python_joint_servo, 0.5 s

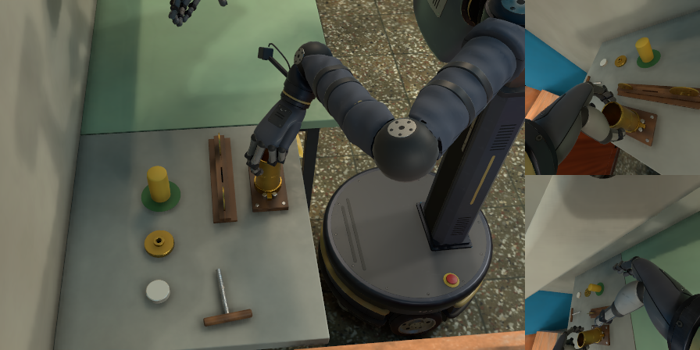R joints 38 34 -27 105 -117 58 -93, 601 -81 254, 7 96 -29, 91 -18 -38, 96, tips 15 -12 123, 21 106 124, 4 106 125, -13 107 122, -28 104 102. L joints 84 46 -104 122 45 -96 123, 483 219 105, 1 -1 -100, -73 -69 0, 56, tips 15 -11 124, 23 -82 125, 6 -82 125, -10 -41 66, -22 -39 60. Torso joints 723. Camera 593 1014 1057, -8 -62 -78, -99 11 1
right.servo_j([0.656, 0.591, -0.475, 1.832, -2.050, 1.011, -1.625])
right.gripper.move(0.096)
right.move_thumb(0.015, -0.012, 0.123)
right.move_index(0.021, 0.106, 0.124)
right.move_middle(0.004, 0.106, 0.125)
right.move_ring(-0.013, 0.107, 0.122)
right.move_little(-0.028, 0.104, 0.102)
left.servo_j([1.470, 0.810, -1.810, 2.127, 0.789, -1.682, 2.145])
left.gripper.move(0.056)
left.move_thumb(0.015, -0.011, 0.124)
left.move_index(0.023, -0.082, 0.125)
left.move_middle(0.006, -0.082, 0.125)
left.move_ring(-0.010, -0.041, 0.066)
left.move_little(-0.022, -0.039, 0.060)
torso.move(0.723)

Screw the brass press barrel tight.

right.servo_j([0.655, 0.591, -0.474, 1.830, -2.047, 1.010, -1.629])
left.servo_j([1.444, 0.746, -1.771, 2.068, 0.864, -1.797, 2.279])
left.move_thumb(0.014, -0.011, 0.124)
left.move_little(-0.021, -0.039, 0.059)
